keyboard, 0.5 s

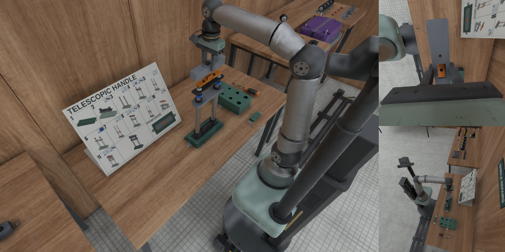R 81 527 819, 0 100 -1, -73 1 69, 35. Base. Camera 1633, 0 74 67, 100 0 0

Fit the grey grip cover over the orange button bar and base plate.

> d4 f5 w1 x10
